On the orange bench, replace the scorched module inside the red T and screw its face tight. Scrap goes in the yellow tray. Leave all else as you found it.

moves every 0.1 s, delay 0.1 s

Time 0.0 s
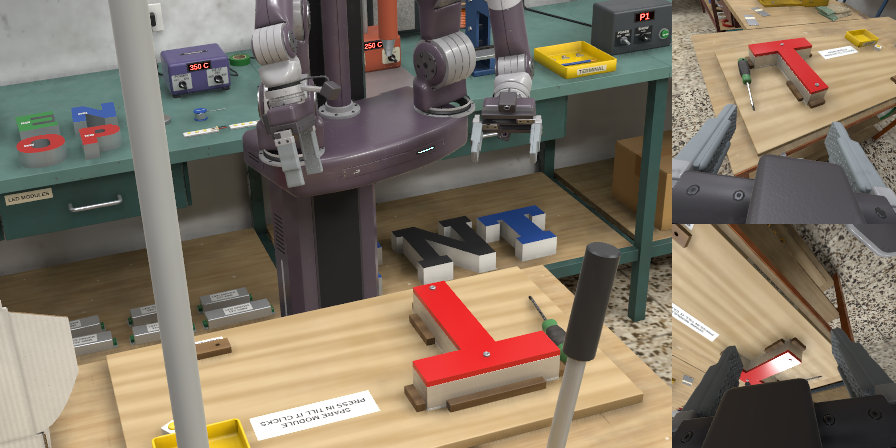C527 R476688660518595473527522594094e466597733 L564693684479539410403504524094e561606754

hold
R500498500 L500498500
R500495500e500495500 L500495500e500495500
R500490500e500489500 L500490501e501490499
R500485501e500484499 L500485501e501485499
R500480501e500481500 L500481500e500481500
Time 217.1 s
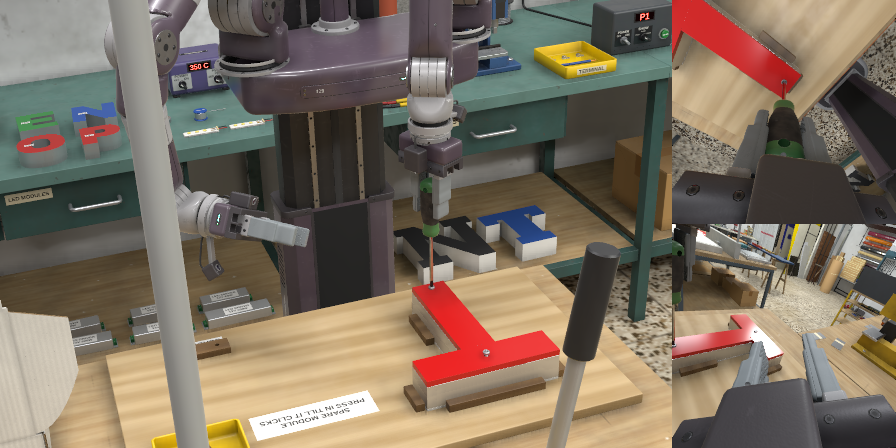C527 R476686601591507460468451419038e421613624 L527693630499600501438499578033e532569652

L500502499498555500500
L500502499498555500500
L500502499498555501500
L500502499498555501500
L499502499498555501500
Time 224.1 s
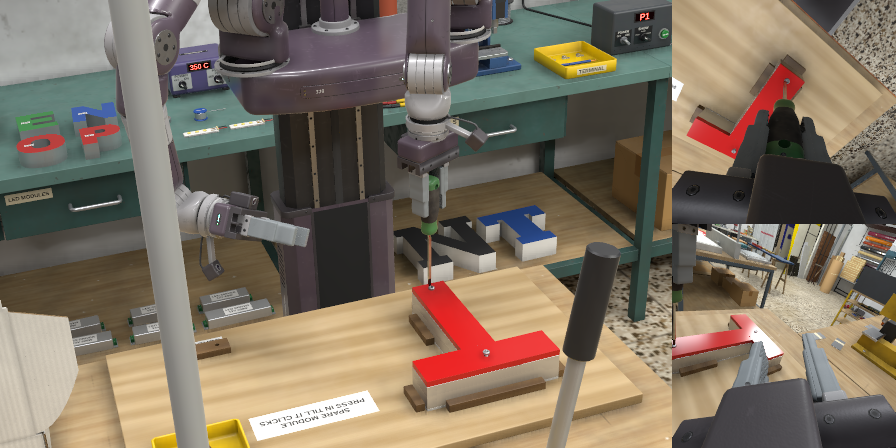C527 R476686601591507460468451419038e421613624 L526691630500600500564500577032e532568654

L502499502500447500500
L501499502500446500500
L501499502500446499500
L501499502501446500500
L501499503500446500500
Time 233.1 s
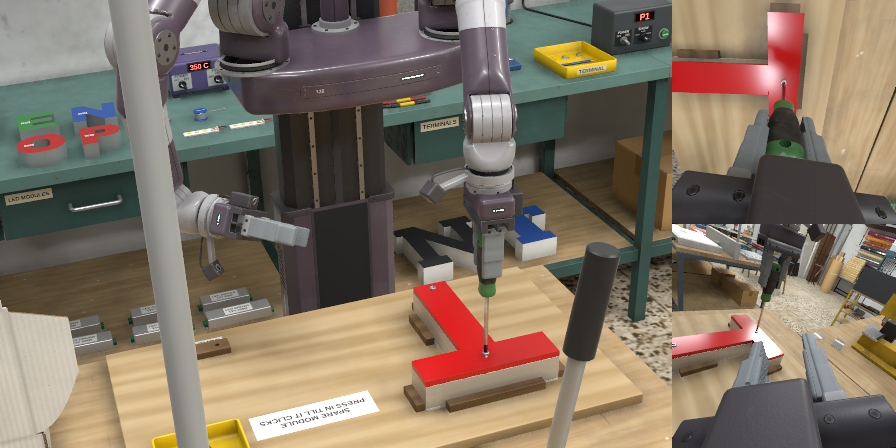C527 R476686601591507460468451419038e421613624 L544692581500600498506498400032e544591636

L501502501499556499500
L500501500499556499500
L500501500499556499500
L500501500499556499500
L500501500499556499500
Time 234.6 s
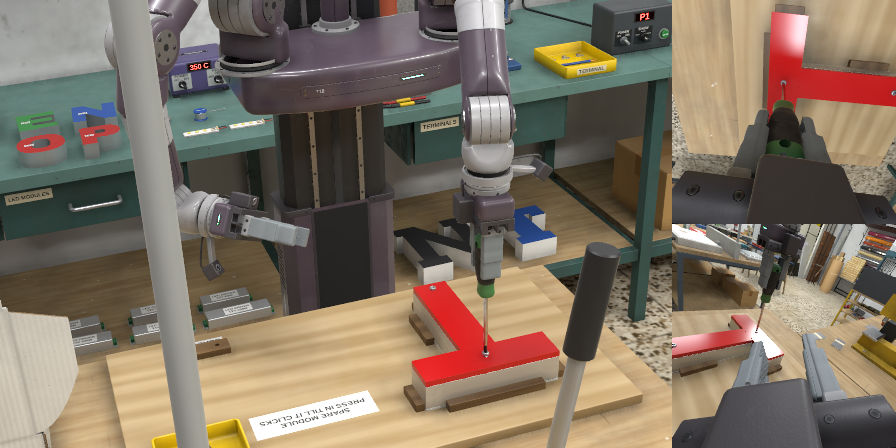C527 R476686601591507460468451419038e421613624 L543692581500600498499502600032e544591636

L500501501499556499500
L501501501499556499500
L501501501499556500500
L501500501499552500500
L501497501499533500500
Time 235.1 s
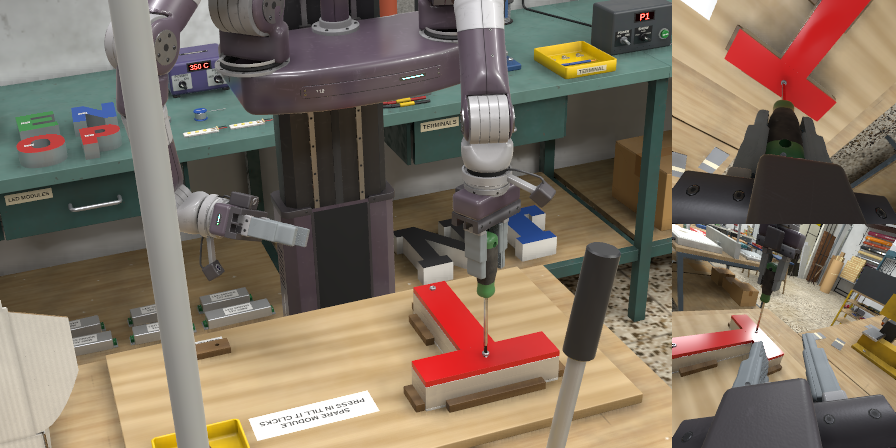C527 R476686601591507460468451419038e421613624 L544692581500600498579501561032e544591636

L500493501499509501500
L500493501499480501500
L500496502500458501500
L500498501500448501500
L500499500500446501500
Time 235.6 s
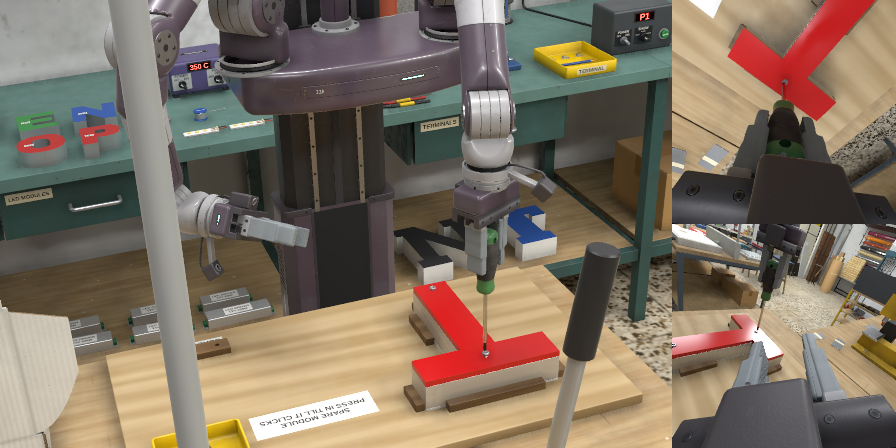C527 R476686601591507460468451419038e421613624 L543690581500600497564502577032e544589637

L500499501500446501500
L500499501500447501500
L500499501500447501500
L501499501500446502500
L501498500500446502500
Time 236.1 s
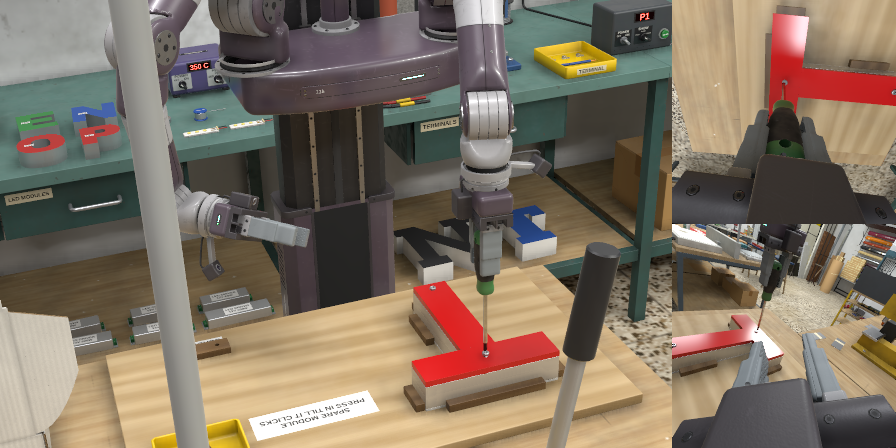C527 R476686601591507460468451419038e421613624 L543691581500600497460502592032e544590637

L501498500500447501500
L501499501500447501500
L502499501500446501500
L502499501500446501500
L502499501500446501500
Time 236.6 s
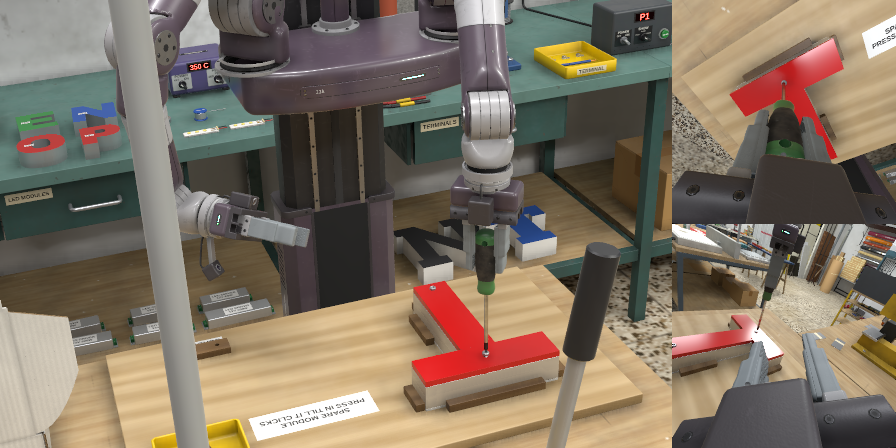C527 R476686601591507460468451419038e421613624 L543690580500600497403501526032e544590637

L502499502500446502500
L502499502500446502500
L501499502500446501500
L501499502500447501500
L501499502499447501500
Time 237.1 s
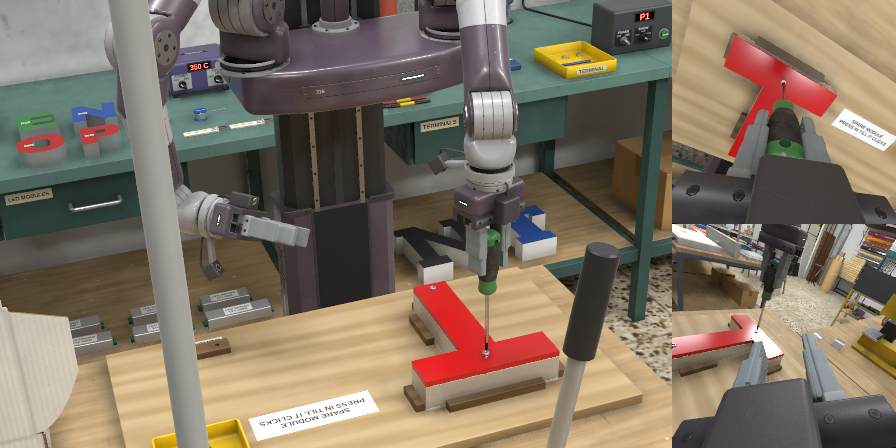C527 R476686601591507460468451419038e421613624 L544690580500600498426498433032e544590637

L501499502500446501500
L501499503500446501500
L501499503500446501500
L501499502500446501500
L501499502500450501500
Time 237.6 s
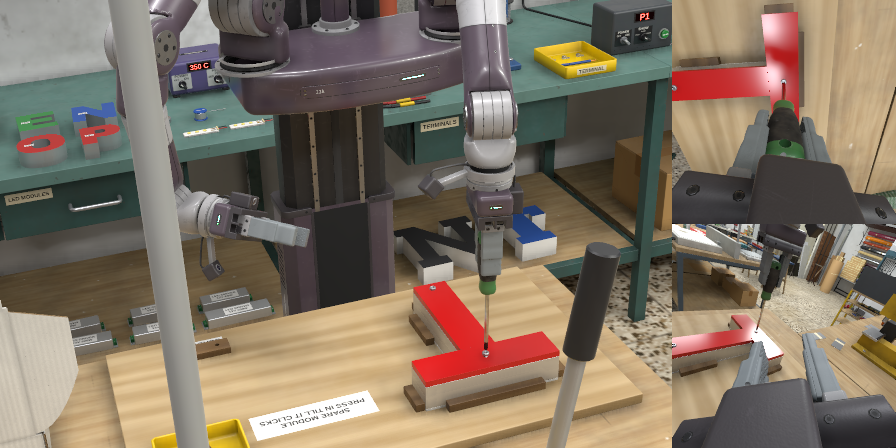C527 R476686601591507460468451419038e421613624 L544691581500600498517498401032e544590637

L500503502499469501500
L500506502499488500500
hold
L501501501
hold
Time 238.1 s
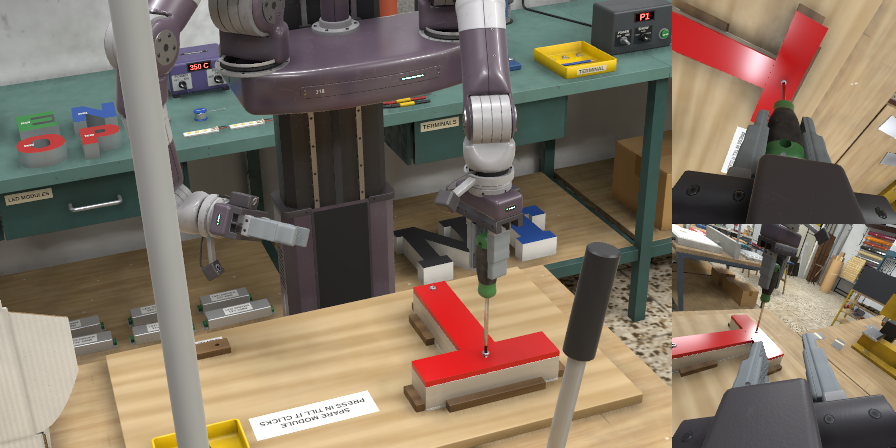C527 R476686601591507460468451419038e421613624 L544692581500600497553498415032e544591637

hold
L501501501500523500500
L501501501500545499500
L500502501499553499500
L500502501499554499500
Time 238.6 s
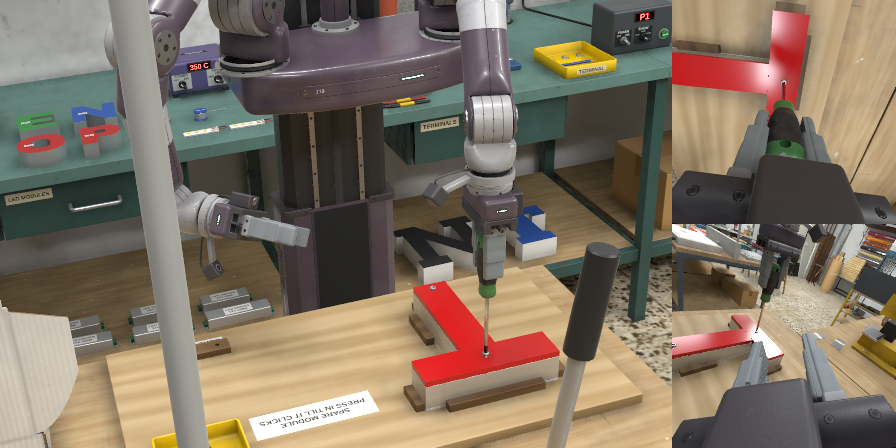C527 R476686601591507460468451419038e421613624 L544692581500600498514498401032e545591637

L500502500499555499500
L501502500500555499500
L500502500500555499500
L500502500499555499500
L500502501499555499500
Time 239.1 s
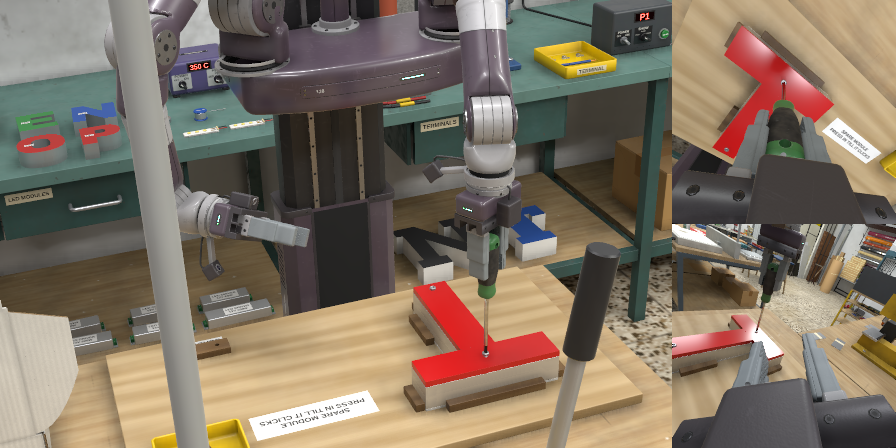C527 R476686601591507460468451419038e421613624 L544692580500600498418499443032e544592636

L500502501499555499500
L500502501499555499500
L500502501499554499500
L500502501499554499500
L500502501499555499500
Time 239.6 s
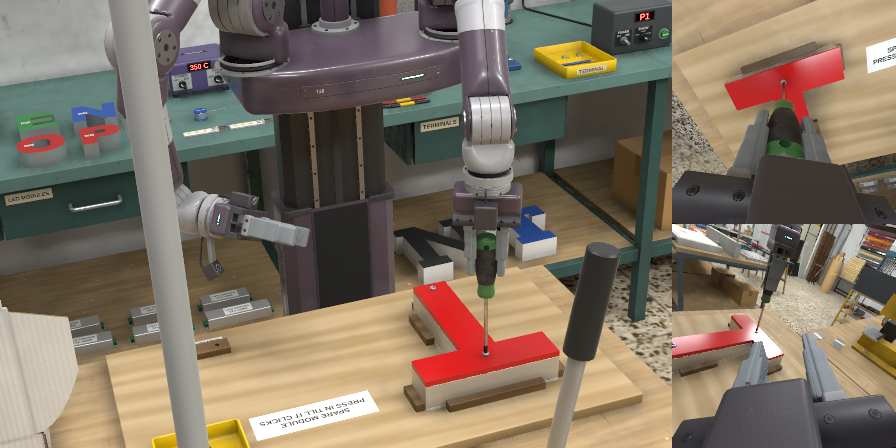C527 R476686601591507460468451419038e421613624 L543692581500600498407500537032e544592636

L500502501499555499500
L500502501499555499500
L500502501498555499500
L500502502498555500500
L500502501499555500500
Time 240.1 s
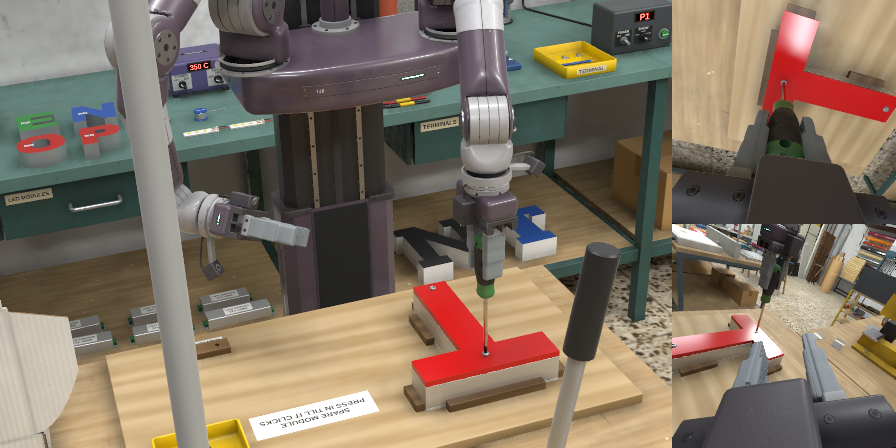C527 R476686601591507460468451419038e421613624 L543692581500600498472502596032e544592636

L500502501499555499500
L500502501499555499500
L501502502499555500500
L501502501499555500500
L501501501499551500500
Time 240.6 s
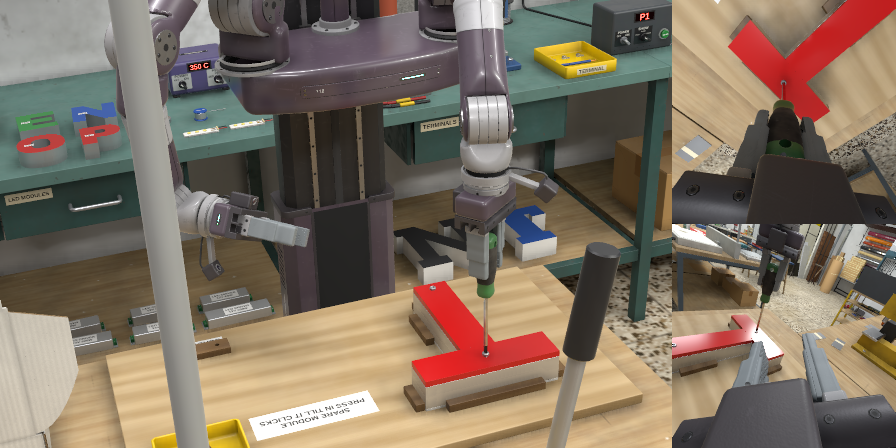C527 R476686601591507460468451419038e421613624 L543692581501600498566501575032e544591637

L501498501499532500500
L501494501499509501500
L500493501499481501500
L499496501500458501500
L499499502500448501500
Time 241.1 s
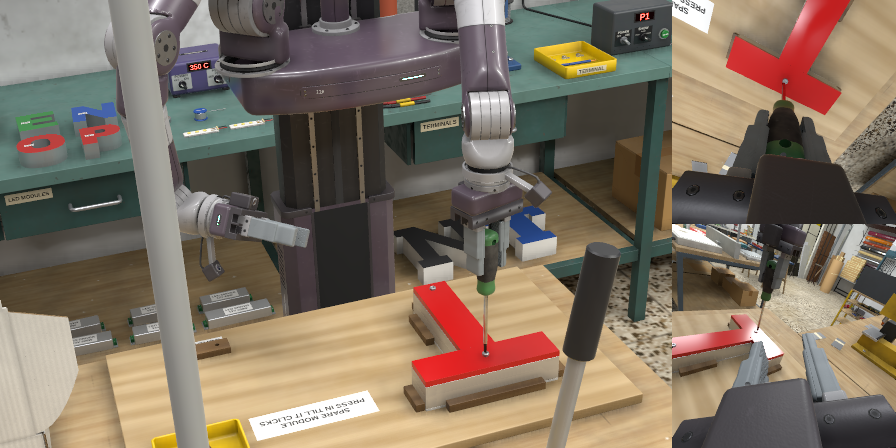C527 R476686601591507460468451419038e421613624 L543691581500600497577502563032e544590637

L500499501500447501500
L501499501500447502500
L501499501500446502500
L501499501500446501500
L500499500500446501500
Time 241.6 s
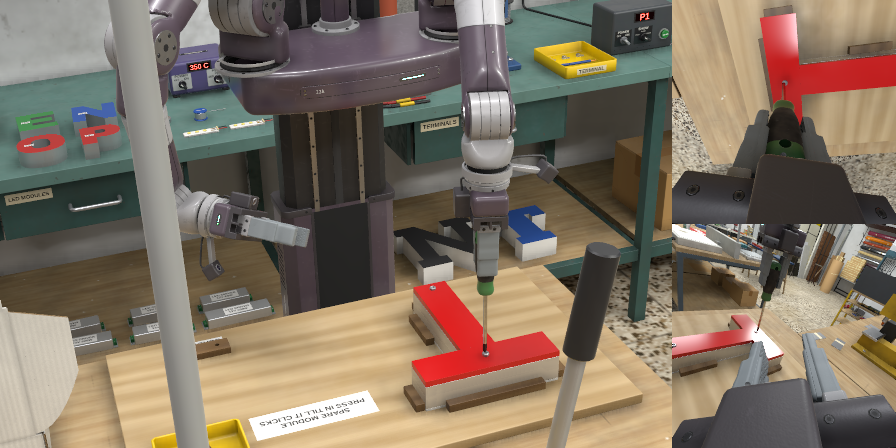C527 R476686601591507460468451419038e421613624 L543691581500600497479503598032e544590637

L500499500500447501500
L501498501500447501500
L502498501500446501500
L502499501500446502500
L502499501500446502500
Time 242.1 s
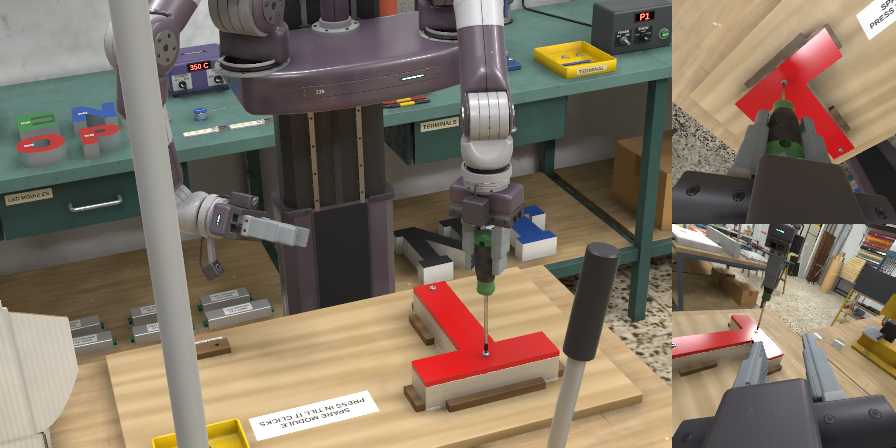C527 R476686601591507460468451419038e421613624 L543691580500600498411501545032e544590637

L501499501500446501500
L501499501500446501500
L501499501500446501500
L502498502500447501500
L502498502499447501500
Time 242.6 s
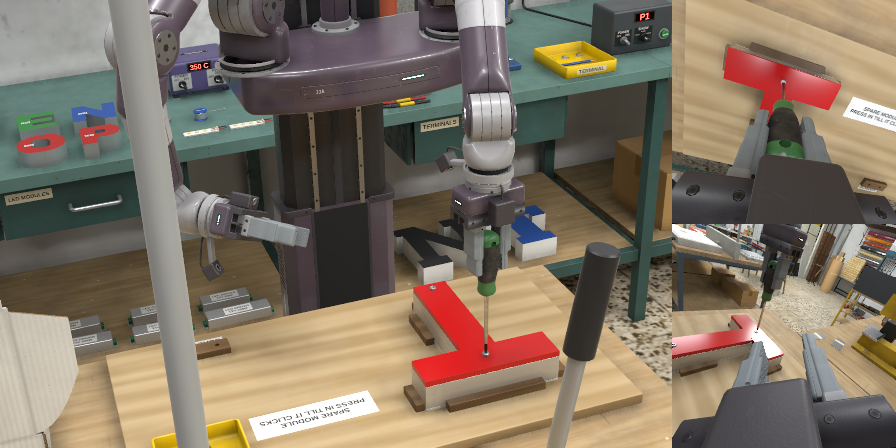C527 R476686601591507460468451419038e421613624 L544691580500600498414499449032e544591637

L502499502499446501500
L501499502500446502500
L501499503500446502500
L501499502500446501500
L500499502500446501500
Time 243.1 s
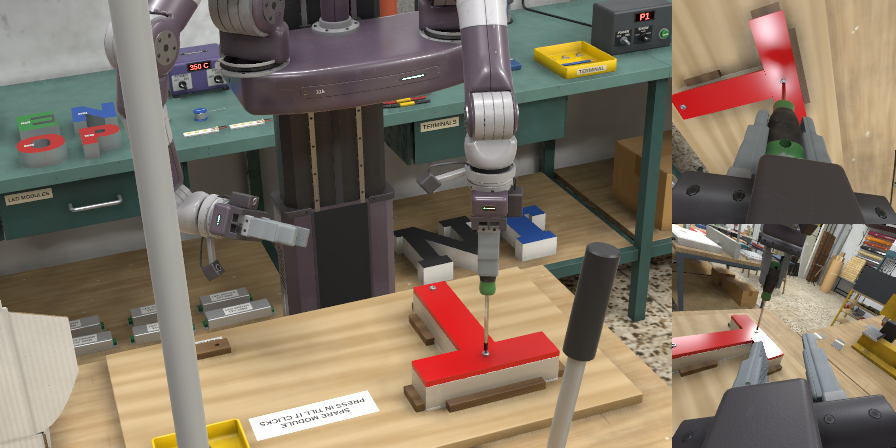C527 R476686601591507460468451419038e421613624 L544691581500600497497497400032e545590637

L500500503500450501500
L500503503500469501500
L501506502500489500500
L501504501
hold
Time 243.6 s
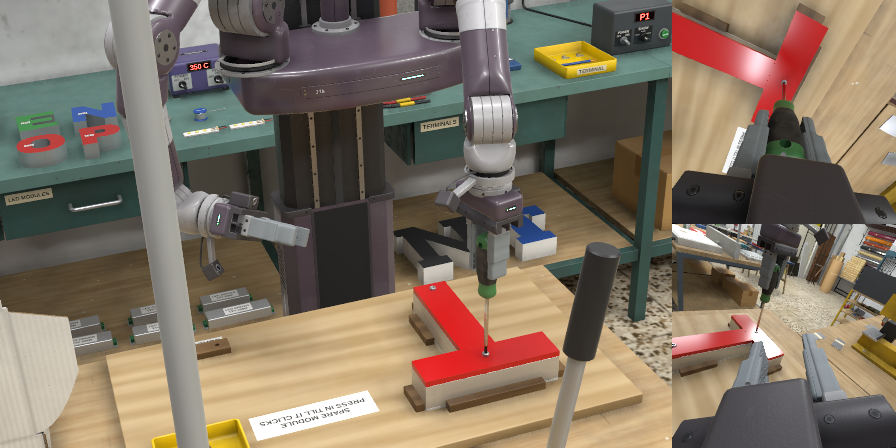C527 R476686601591507460468451419038e421613624 L544692581500600498552498415032e544591637

L501502502499500500500
hold
hold
L501502500500522500500
L501502500500545499500
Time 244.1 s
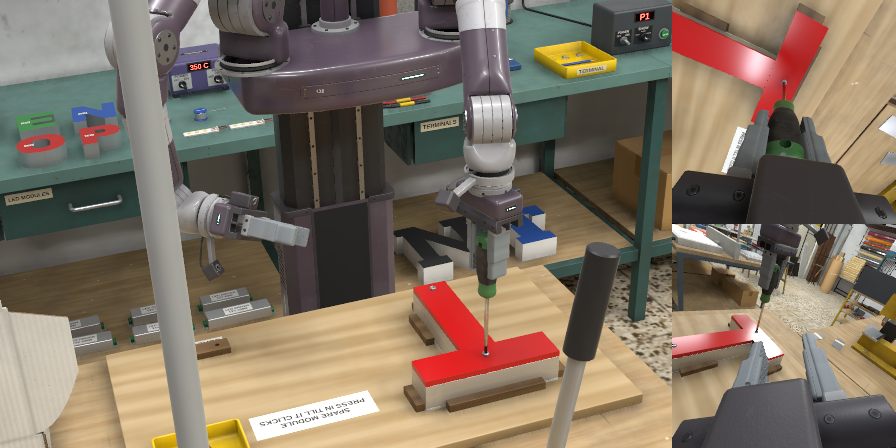C527 R476686601591507460468451419038e421613624 L544692581500600498542498409032e545592637

L500502500499554499500
L500502501499555499500
L500502501499555499500
L500502500499555499500
L500502500499555499500
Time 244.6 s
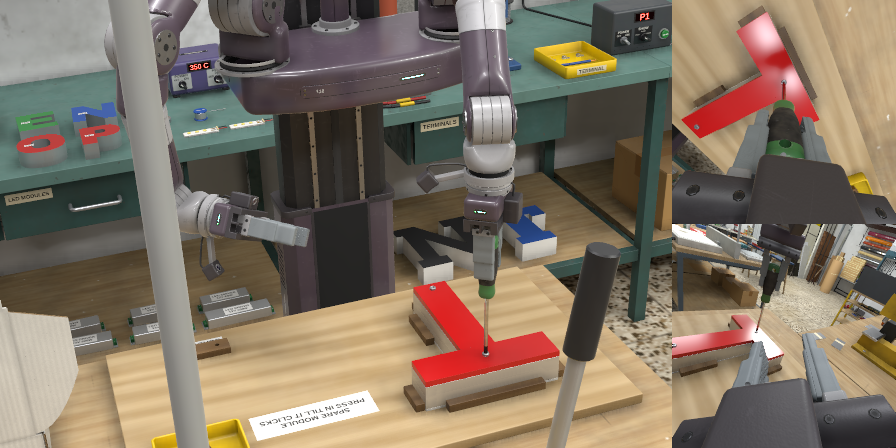C527 R476686601591507460468451419038e421613624 L544692581500600498456498410032e544592637

L500502500499555499500
L500502500499555499500
L500502500499555499500
L500502501499554499500
L500502501499554499500
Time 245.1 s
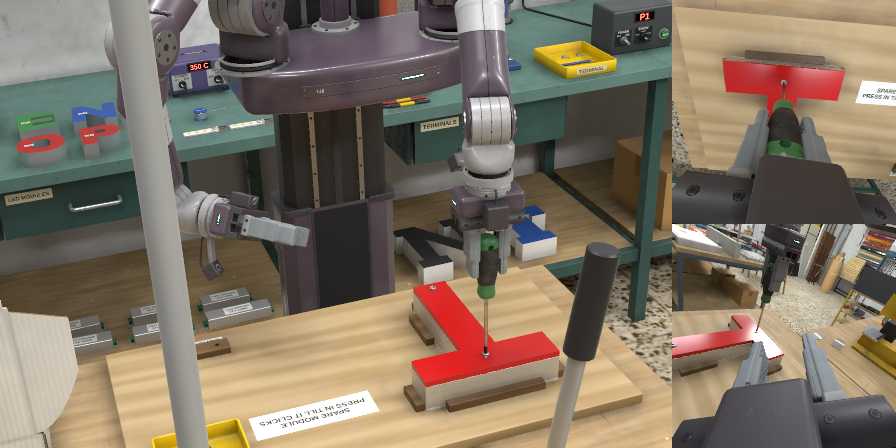C527 R476686601591507460468451419038e421613624 L544692580500600498401500489032e544592636

L500502501499555499500
L500502501499555499500
L500502501499555499500
L500502501499555499500
L500502502499555500500
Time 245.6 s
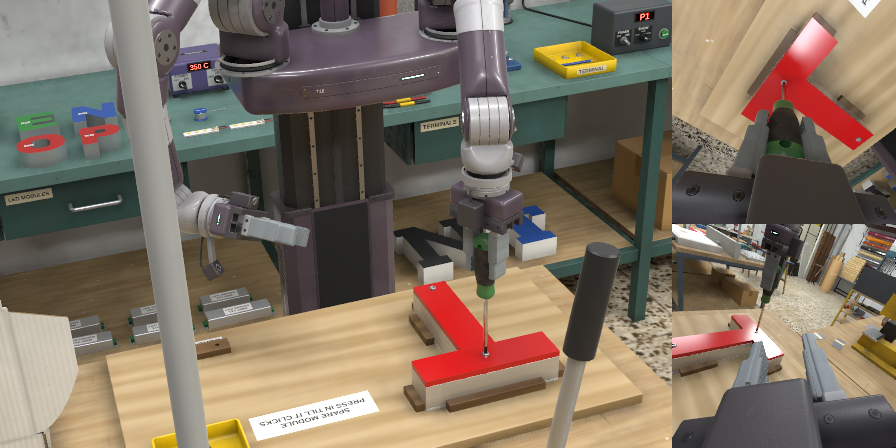C527 R476686601591507460468451419038e421613624 L543692581500600498437501577032e544592636

L500502502499555500500
L500502502499555500500
L500502502499555500500
L500502502499555500500
L500502502499555500500
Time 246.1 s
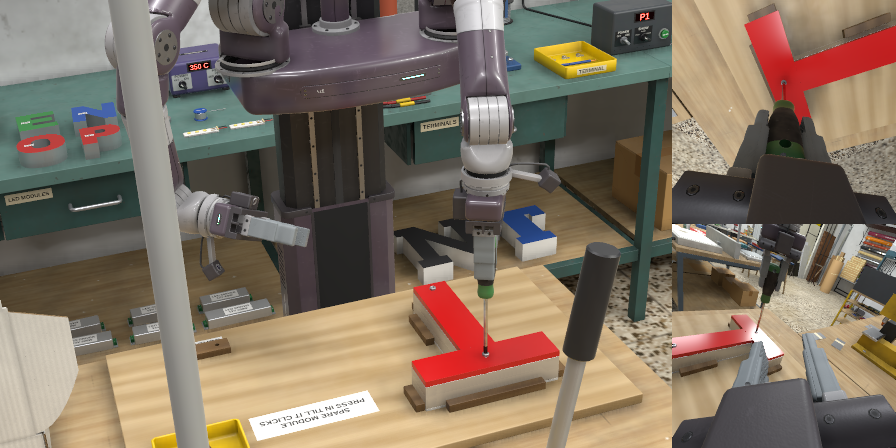C527 R476686601591507460468451419038e421613624 L543692581500600498531502595032e544592637

L500502502499555500500
L501501502499552500500
L501497501499533500500
L500494501500509501500
L500494501500481501500
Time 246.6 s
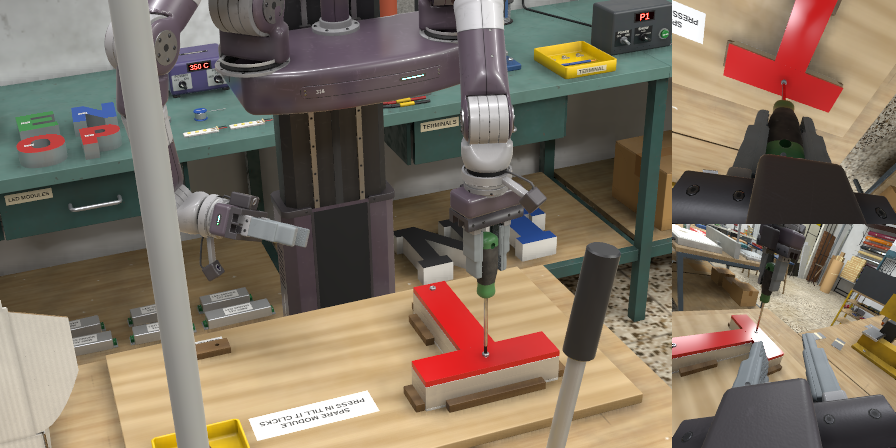C527 R476686601591507460468451419038e421613624 L543692581500600498588501547032e544591637

L500496502500458501500
L500498502500448501500
L500499501500447501500
L500499500500447501500
L500499500500446501500
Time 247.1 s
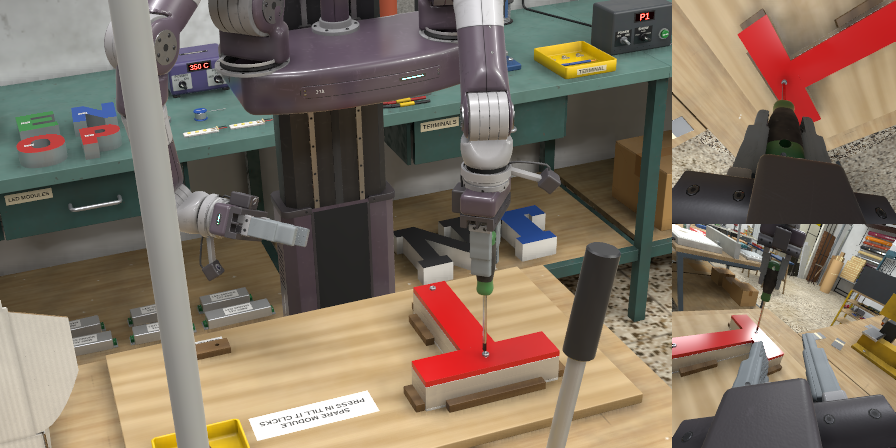C527 R476686601591507460468451419038e421613624 L543691581500600498529502596032e544590637

L501499500500446501500
L501499501500446501500
L501499501500446501500
L501499501500447501500
L501499501500447501500
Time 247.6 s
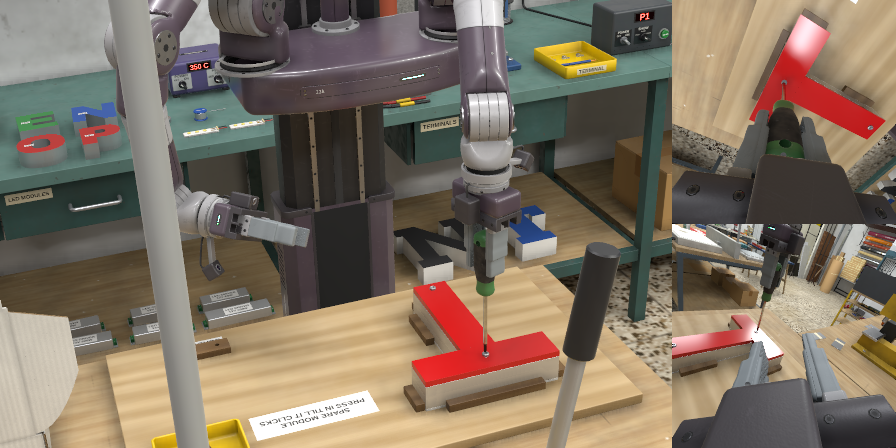C527 R476686601591507460468451419038e421613624 L543691580500600498428502569032e544591637

L501499501499446501500
L501498501499446501500
L502498501500446502500
L502499501500446502500
L502499502500446501500
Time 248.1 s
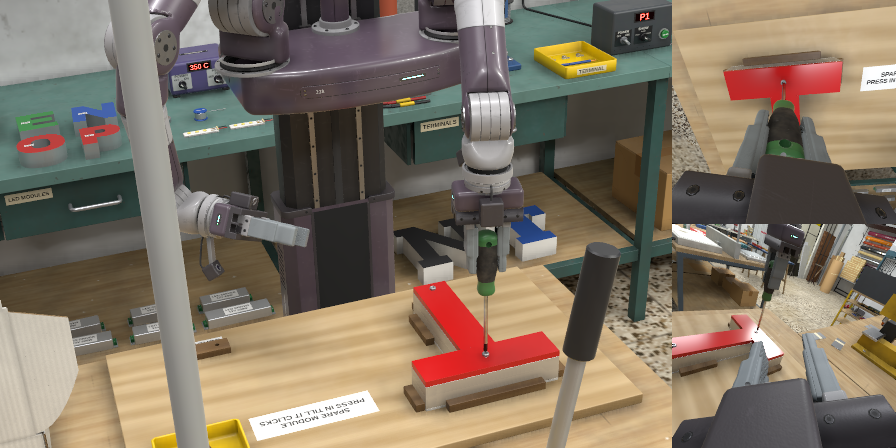C527 R476686601591507460468451419038e421613624 L544691580500600498401499486032e544591637

L501499502500447501500
L501499502500447501500
L501499502500446501500
L502499502499446501500
L501499502499446501500
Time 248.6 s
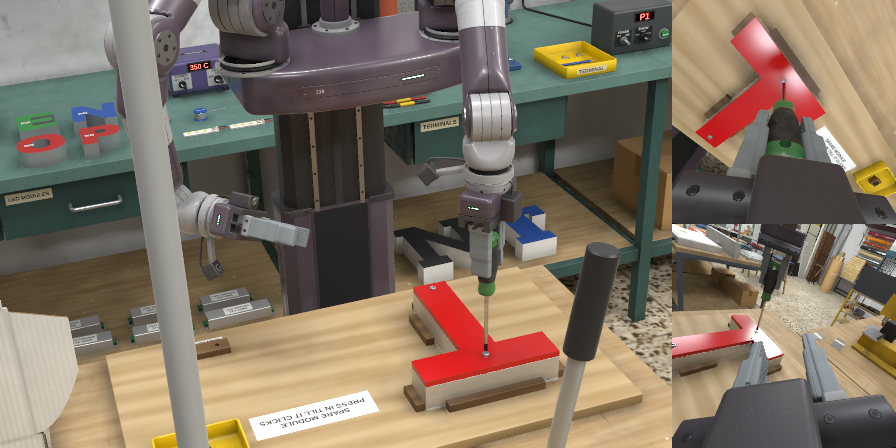C527 R476686601591507460468451419038e421613624 L544691580500600497467498406032e544591637

L501499503500446502500
L501499503500446502500
L501499503500450501500
L500503502500469500500
L500506502500489500500
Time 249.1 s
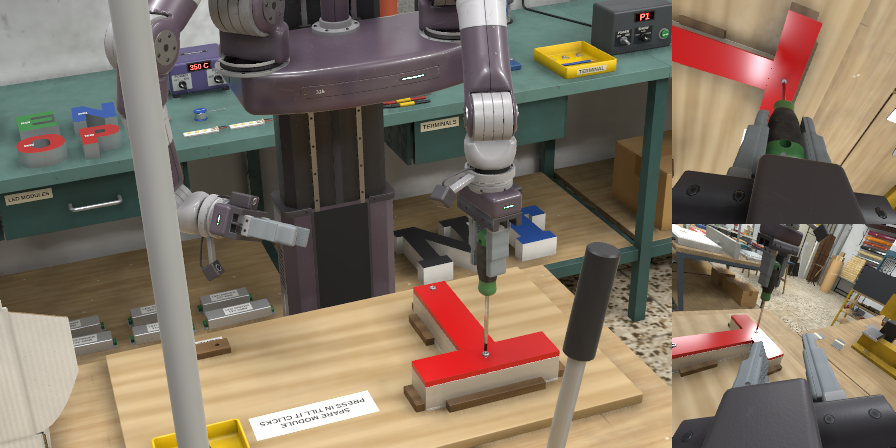C527 R476686601591507460468451419038e421613624 L544691581500600497549498413032e545590637

hold
L501502501
hold
hold
L501502501499522500500
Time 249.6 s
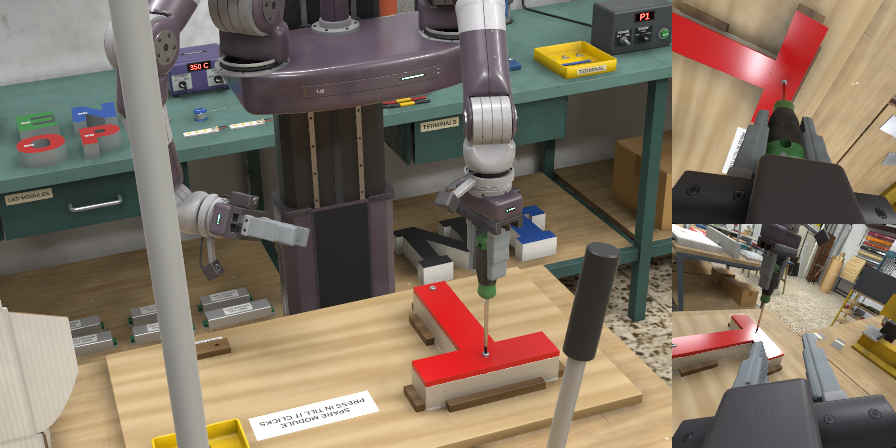C527 R476686601591507460468451419038e421613624 L544692581500600498552498415032e544592637

L501502501499544499500
L500502500500554499500
L500502500500555499500
L500502500499555499500
L500502501499555499500
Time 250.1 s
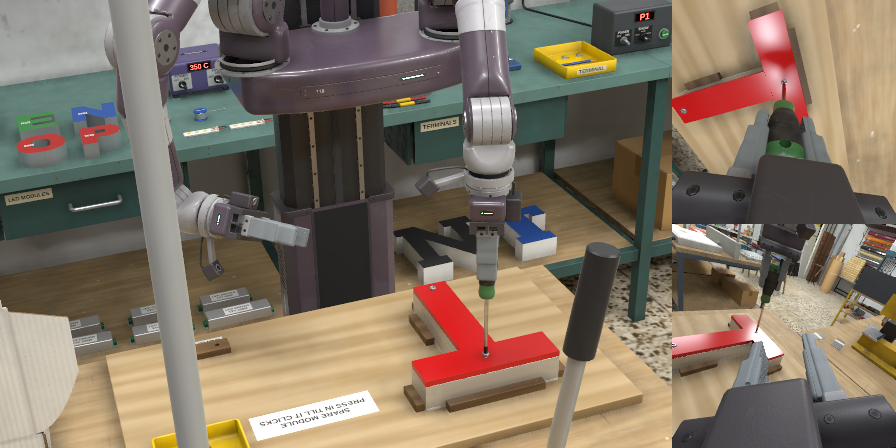C527 R476686601591507460468451419038e421613624 L544692581500600498474498403032e544592637

L500502500499555499500
L500502500499555499500
L500502500499555499500
L500502500499555499500
L500502500499555499500
